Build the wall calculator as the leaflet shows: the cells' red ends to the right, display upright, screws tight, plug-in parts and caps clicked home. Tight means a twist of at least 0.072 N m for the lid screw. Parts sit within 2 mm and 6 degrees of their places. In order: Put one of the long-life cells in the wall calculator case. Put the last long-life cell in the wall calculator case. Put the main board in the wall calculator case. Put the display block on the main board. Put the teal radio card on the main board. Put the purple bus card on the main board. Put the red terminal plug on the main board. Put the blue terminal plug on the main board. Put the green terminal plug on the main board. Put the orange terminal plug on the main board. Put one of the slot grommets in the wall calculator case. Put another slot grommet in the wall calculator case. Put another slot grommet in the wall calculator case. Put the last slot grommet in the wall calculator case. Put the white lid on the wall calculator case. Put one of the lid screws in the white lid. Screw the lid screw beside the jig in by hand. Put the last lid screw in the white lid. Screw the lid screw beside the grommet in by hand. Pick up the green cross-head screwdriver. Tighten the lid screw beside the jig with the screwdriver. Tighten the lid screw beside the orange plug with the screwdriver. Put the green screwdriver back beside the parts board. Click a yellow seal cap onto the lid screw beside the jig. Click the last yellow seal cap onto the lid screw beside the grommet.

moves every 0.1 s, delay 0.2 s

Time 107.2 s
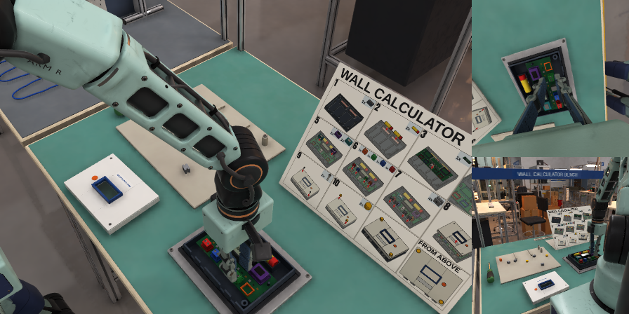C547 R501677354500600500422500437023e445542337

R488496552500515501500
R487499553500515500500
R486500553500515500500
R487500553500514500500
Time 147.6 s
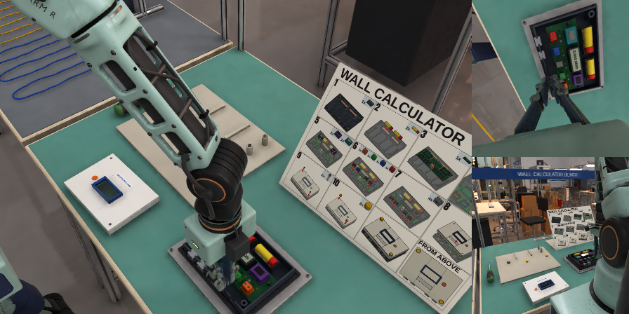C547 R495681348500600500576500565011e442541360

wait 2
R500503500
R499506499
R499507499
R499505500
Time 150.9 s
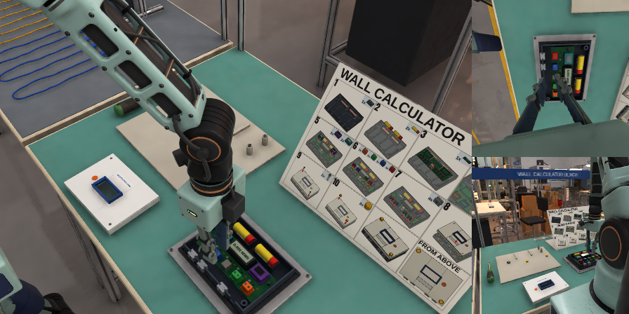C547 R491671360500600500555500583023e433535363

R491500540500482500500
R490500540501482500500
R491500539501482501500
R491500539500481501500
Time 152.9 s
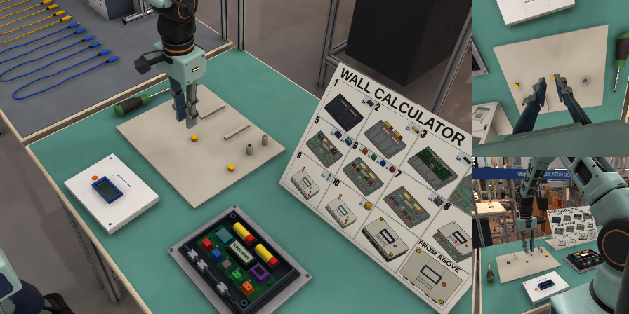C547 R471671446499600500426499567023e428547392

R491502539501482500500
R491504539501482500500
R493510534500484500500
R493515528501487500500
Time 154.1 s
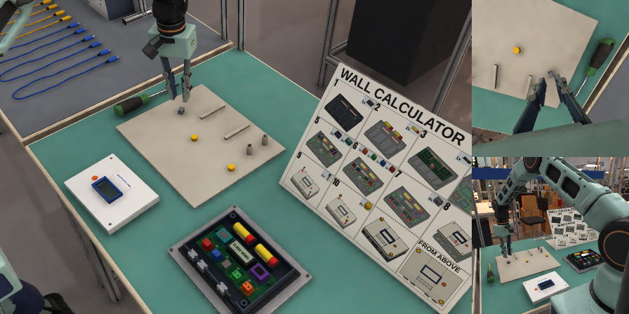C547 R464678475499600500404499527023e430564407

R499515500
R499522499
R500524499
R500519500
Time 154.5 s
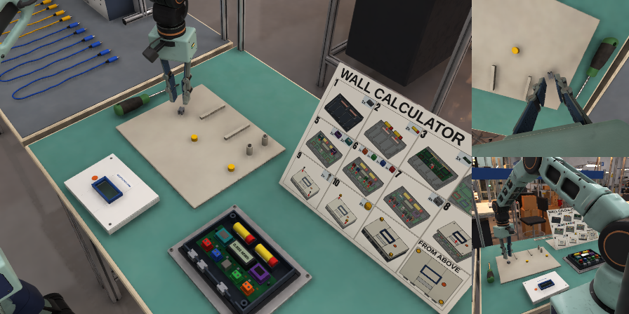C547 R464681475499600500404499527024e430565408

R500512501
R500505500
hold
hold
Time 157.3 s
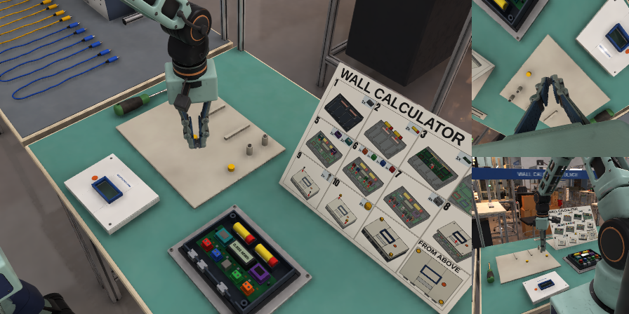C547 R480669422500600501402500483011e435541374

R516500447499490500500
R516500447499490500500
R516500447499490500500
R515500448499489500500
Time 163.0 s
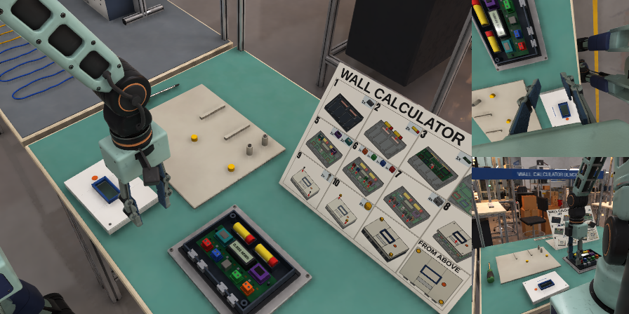C547 R457669380500600499427500432051e420526348

R461500538
R462501536500499501500
R465502533
R472503526501499501500
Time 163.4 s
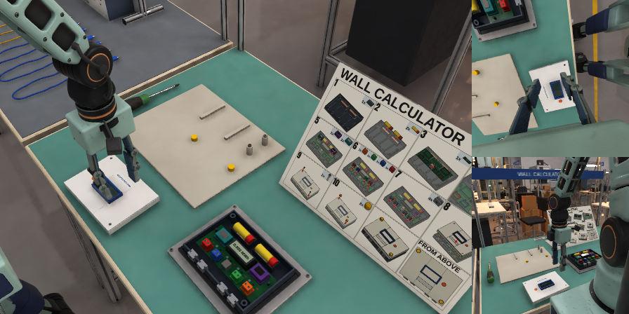C547 R440669396500600500427500431051e414525355

R483505516
R493507508
R499505503
R500502500
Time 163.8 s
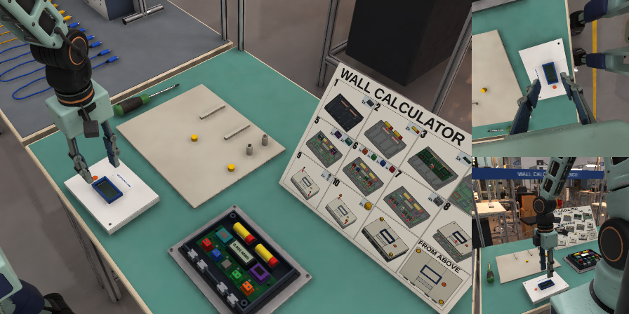C547 R430670406500600500428500430051e413526362

hold
hold
hold
R500505500
R499512500
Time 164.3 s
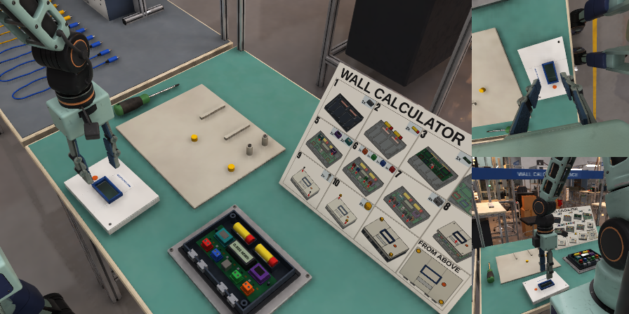C547 R430671406499600500428500430051e414526363

R499520500500500499500
R500526499
R500525500
R500520500
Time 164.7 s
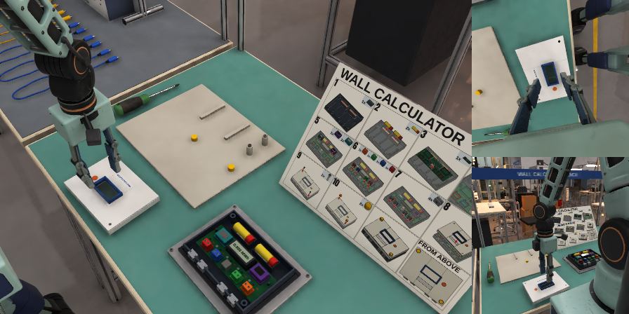C547 R429676406500600500428500430051e417529367

R500513500
R500508500
hold
R500501500
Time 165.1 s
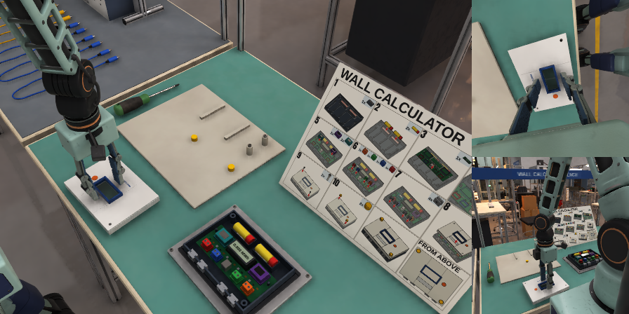C547 R429685406500600500428500430052e422533375

hold
R500500500500500500474
hold
hold
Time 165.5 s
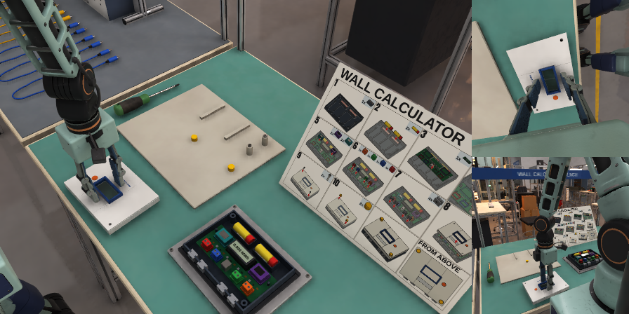C547 R429687406500600500428500430052e422534376

hold
hold
hold
hold
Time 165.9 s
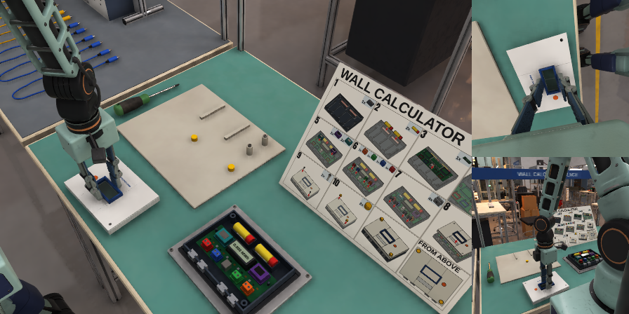C547 R429687406500600500428500430035e422534376

hold
R500493500
R500486500500501500500
R500481499500506500500
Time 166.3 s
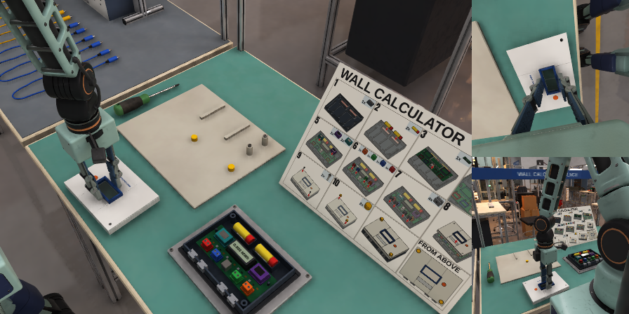C547 R429686406500600500428500430035e422534376

R501480499500512500500
R503480498500516500500
R505482497500518501500
R507484496500519501500
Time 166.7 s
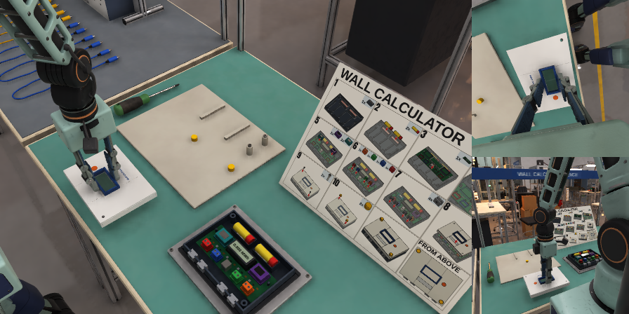C547 R430678406500600500420500440035e418530369

R510486496500518500500
R512488495500518500500
R514489493500519500500
R516492492500519500500
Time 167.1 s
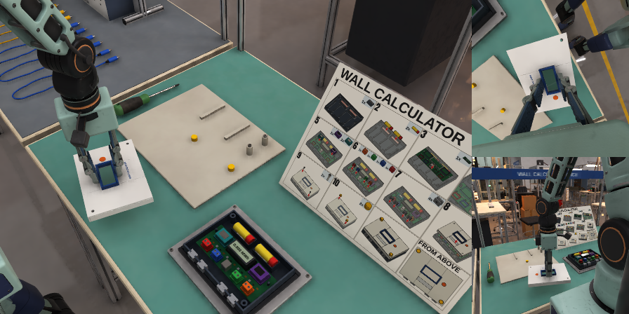C547 R433671404500600500407500464035e413526363

R515494492500519500500
R516496492500518500500
R517497492499518500500
R517499492499519500500
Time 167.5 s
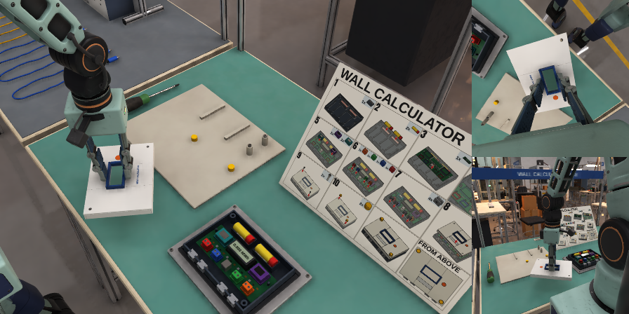C547 R440668400500600501400500492035e411525360

R516500492500519499500
R516499491500518499500
R516499491500518500500
R516500492500518500500
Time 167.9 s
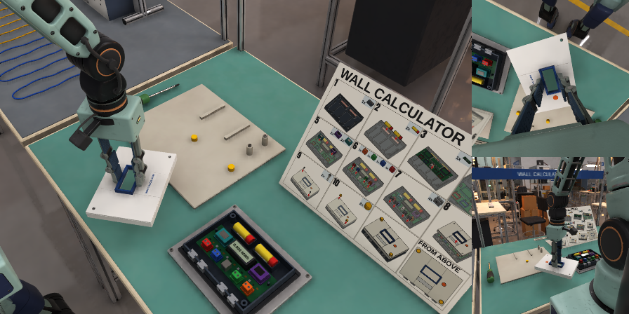C547 R447668397500600500402500521035e413526360

R517500492500518499500
R517499492500518499500
R517499491500519500500
R516500491500519500500
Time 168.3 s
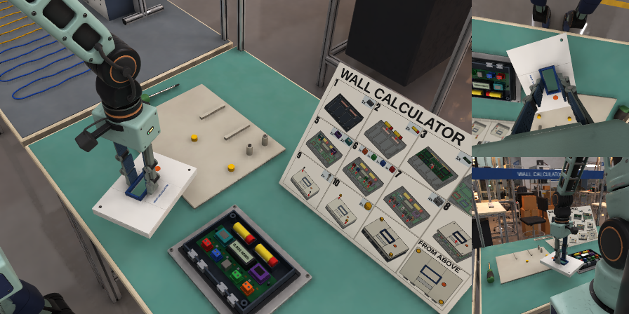C547 R455668393500600500412500547035e415526360

R516500492500518500500
R516500492500518500500
R517500492500518499500
R517500492500519499500
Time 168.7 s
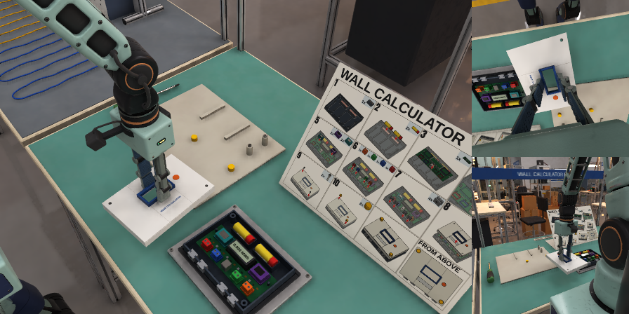C547 R462668390499600500428499570035e418527360

R517500492500519500500
R517499492500519500500
R516499491500518500500
R516500491500518500500
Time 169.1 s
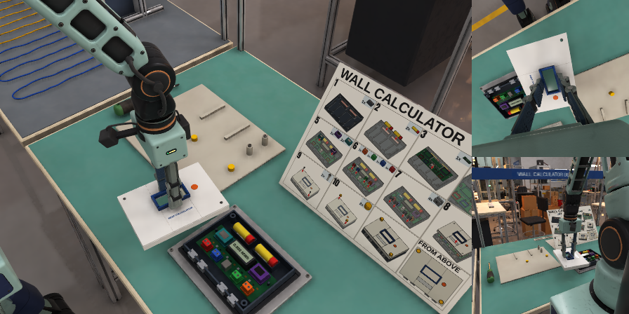C547 R469668386500600501451499587035e421529360

R516500492500518500500
R517499492500518500500
R517499492499518500500
R517500491499519499500
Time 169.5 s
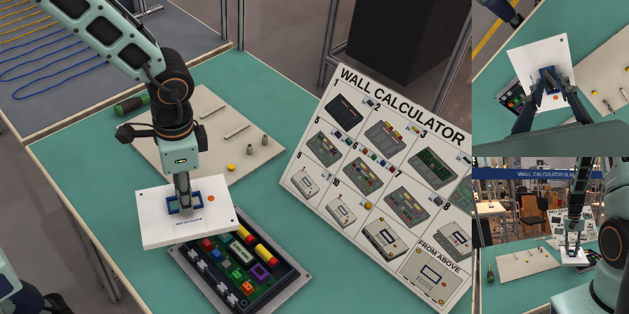C547 R476668383499600501477499597035e424530361

R516500492500519499500
R516500492500518500500
R517500491500518500500
R517500492500518500500
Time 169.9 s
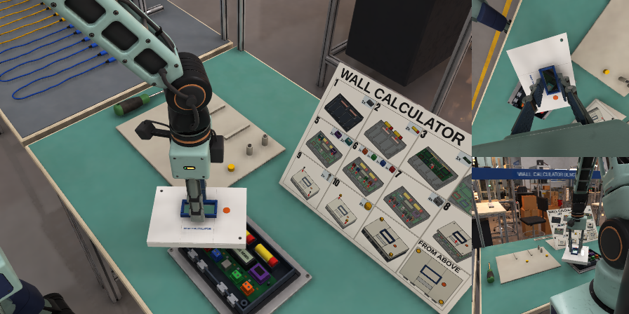C547 R483668379500600500506500600035e427532362

R516500492500519500500
R517500492500519499500
R516500491500518499500
R515500491500518500500
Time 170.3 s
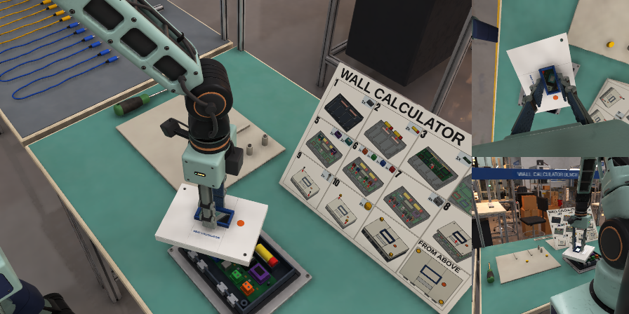C547 R491668375499600500534500594035e431534363

R516501491500519500500
R516503491500519500500
R515504490500518499500
R514507489500516499500
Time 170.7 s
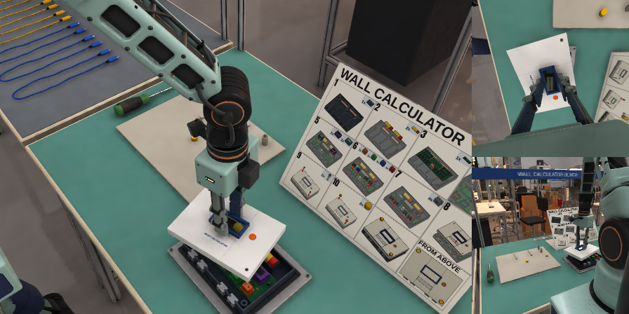C547 R498669371499600501559500581035e435537365

R512510489500514500500
R507511492500508500500
R501510495
R499505497
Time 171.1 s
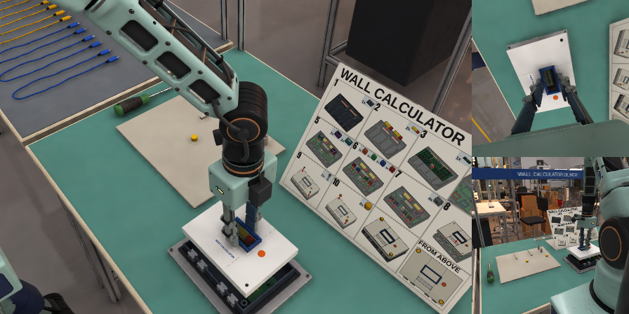C547 R504672367499600501576500566035e440541366

hold
hold
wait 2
R499504498500500501500
R498508497499501501500
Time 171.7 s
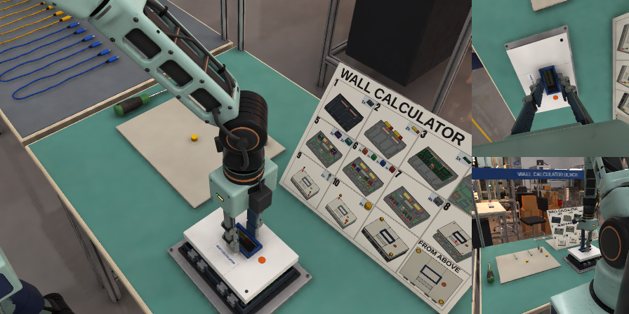C547 R504674366500600501576499565035e441542365

R498509497
R498508498
R499507499
R500505500
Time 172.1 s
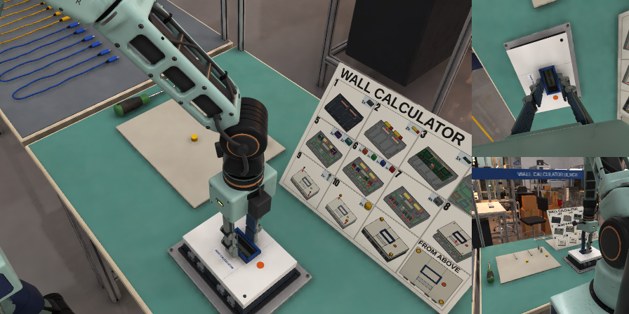C547 R503677365499600500576501565035e443544366

hold
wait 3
R500500500500500500515
R500500500500500500505
hold
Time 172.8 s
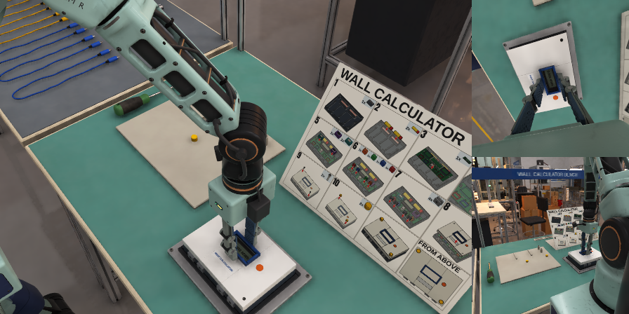C547 R503679365499600500576501564035e444544366

hold
R500499500
R500494500
R500488502500499500473
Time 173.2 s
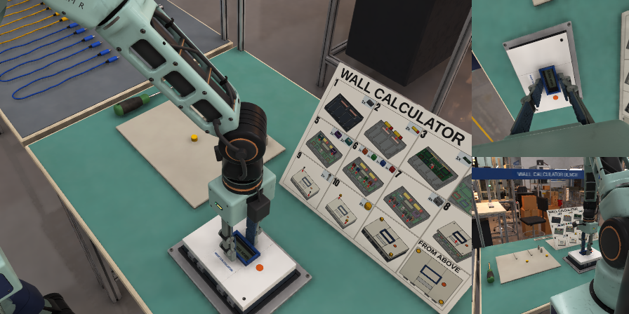C547 R503679365499600500576501564040e444544366

R501482513500493500500
R502479525500488500500
R503484535500484500500
R503492542500482500500
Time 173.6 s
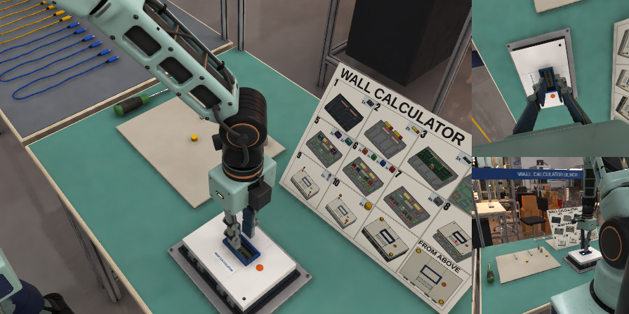C547 R503673368499600500572500570016e441542366

R503499544500482501500
R503500545500482500500
R503500545501482500500
R503500544501482500500
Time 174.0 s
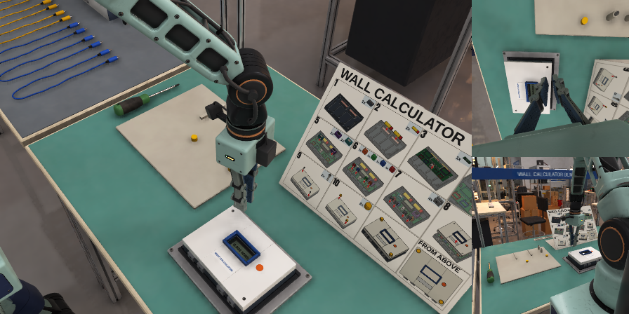C547 R504670387499600500551501586013e439543371

R504500544500482500500
R504500545500482500500
R504500546501482500500
R503501545501482499500
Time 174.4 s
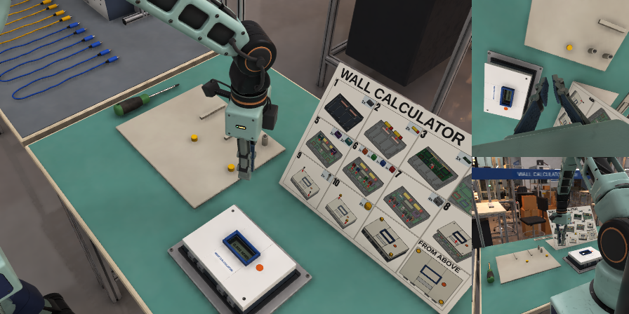C547 R506669406499600500526501597013e441547378

R503501544501482499500
R503501544501482500500
R504503540501484500500
R503505534500487499500
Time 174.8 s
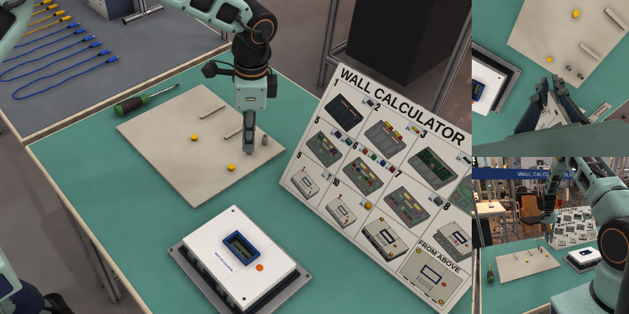C547 R507670426499600500498500600013e443554385

R501508522500492499500
R500509510501496500500
R501506501501499500500
hold
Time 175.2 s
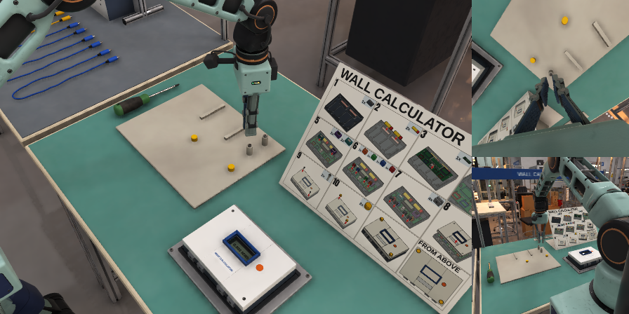C547 R508672438499600500482500598013e445562391

hold
hold
hold
R500504500
R500509500
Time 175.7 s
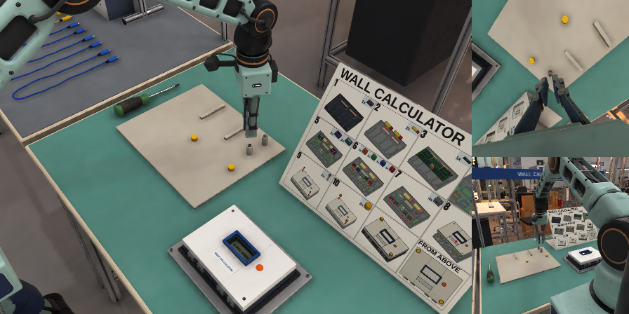C547 R508673438499600500482499598013e446563392

R501516500
R501521500
R500520500
R500517500
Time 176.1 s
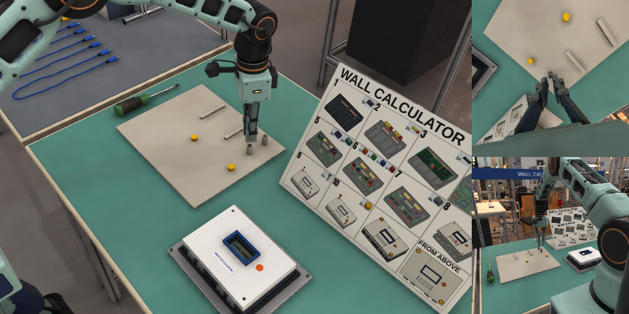C547 R508678438499600500482500598013e447564392

R500511500
R500507499
hold
R500503500500501500500
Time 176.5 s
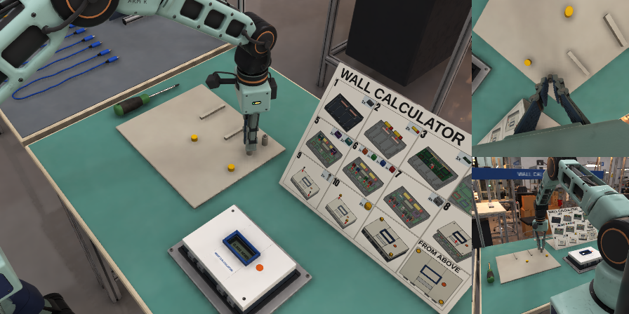C547 R508684438499600501482499598013e448568393

R500503500500501500493
R500503500500500500493
R500503500500500500493
R500504500500500500494
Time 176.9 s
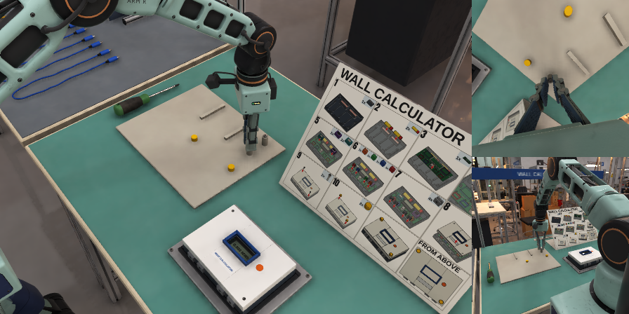C547 R508684438499600501483499598013e448568393

hold
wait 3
R500501500
R500498500
R500491500
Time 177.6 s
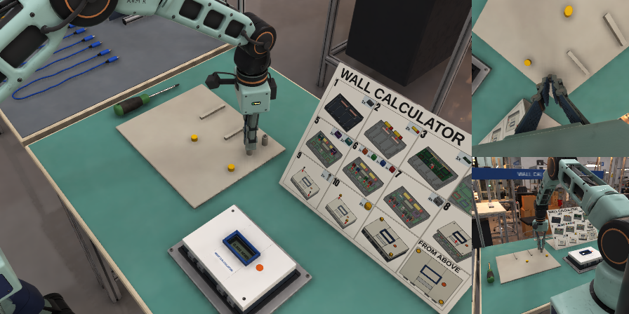C547 R508684438499600501482499598008e448568393

R500483500
R500475499500498500500
R499472496500495500500
R498470488500490500500
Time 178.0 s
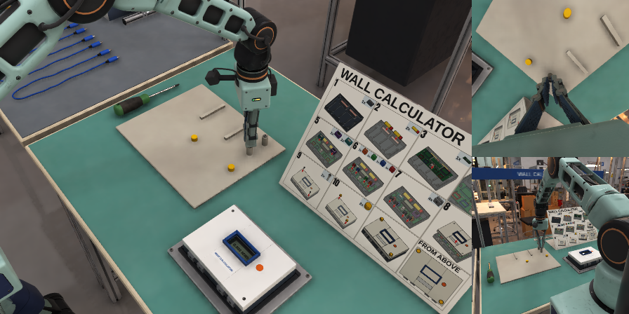C547 R508681438499600501482499598008e447566393

R496471478500485500500
R495478468500483500500
R494488461499482500500
R493495458499482501500
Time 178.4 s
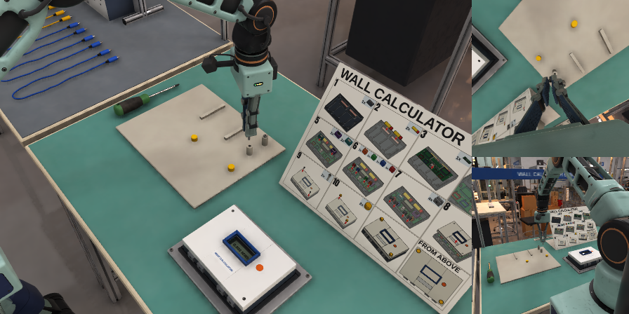C547 R507668433500600501468499595008e444557387

R493498458500482501500
R494500457500482500500
R493500457499483500500
R493502458499483501500
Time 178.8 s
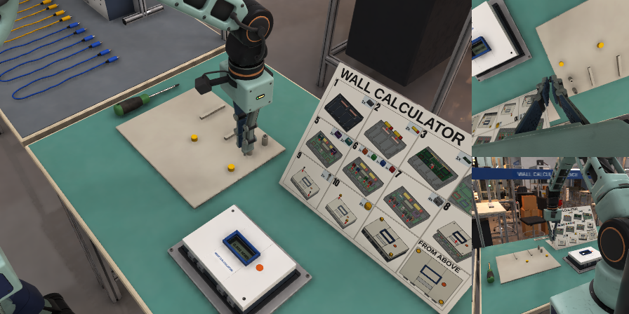C547 R505665415500600501444499583008e442547375

R493504459500483501500
R493508463500485500500
R493512470499489500500
R495512483499494501500
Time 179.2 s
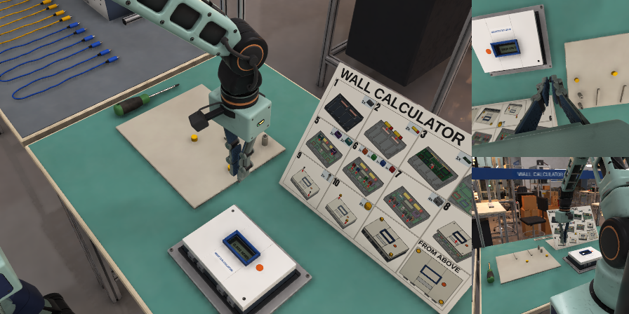C547 R502666397500600501424499565008e440541364

R497511492
hold
R499502499
R500500500
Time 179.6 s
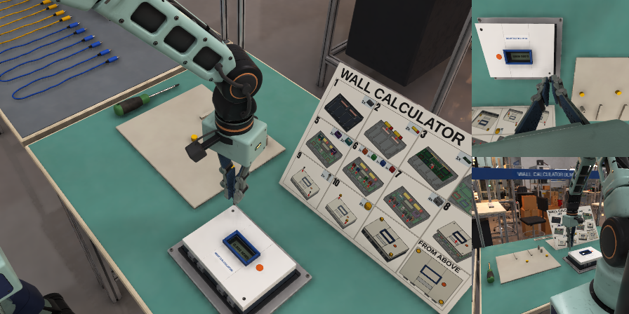C547 R499670388499600501417499556008e441541360

hold
hold
hold
R499503499
R499506498
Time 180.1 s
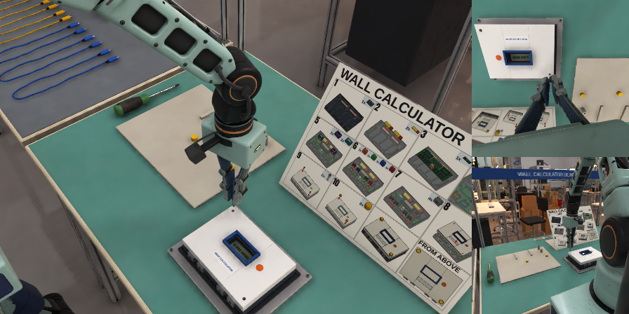C547 R499671388499600500418499557008e441541360

R499507498501501499500
R499507498
R499505499500500500500
R500504500
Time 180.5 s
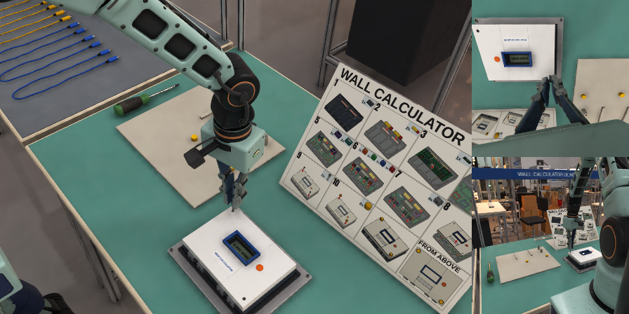C547 R499673387500600501418499557008e442541360

hold
hold
hold
R500503500
R500506500
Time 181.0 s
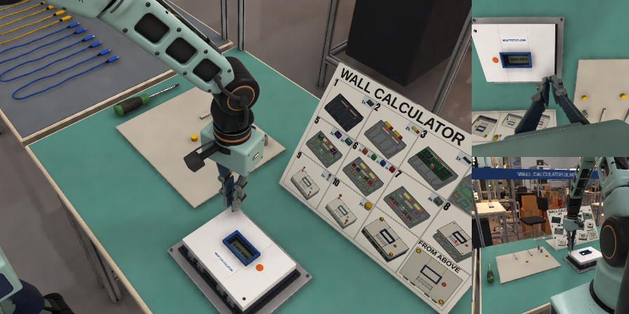C547 R499674387500600501418499557008e443542361

R500509500
R500509500
R500507500
R500504500
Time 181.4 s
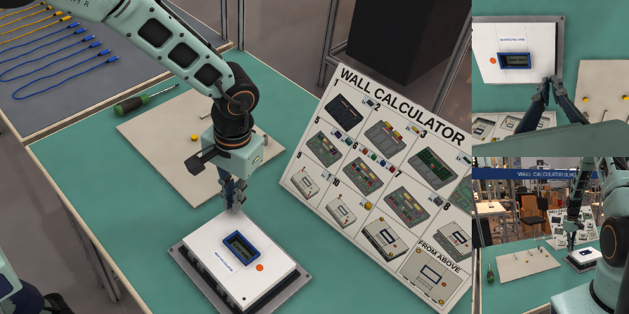C547 R499677387500600501418499557008e444543361

R500502500
hold
hold
R500502500500503500500
R500502500500509500500
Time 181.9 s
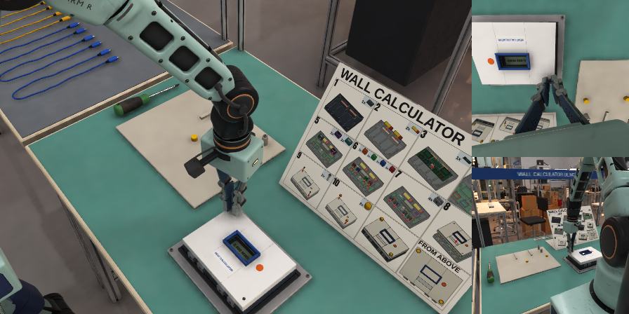C547 R499678387500600501418499557008e445544361

R500502500500526500500
R500502500500544500500
R500502500500552500500
R500502500500554501500
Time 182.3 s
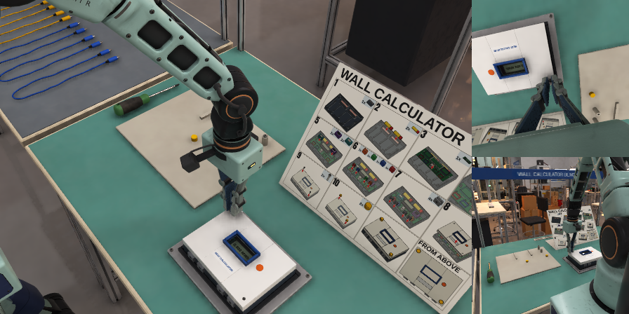C547 R499678387500600501437499578008e444544363

R500502500500554501500
R500502500500554500500
R500501500499555500500
R500501500499555501500
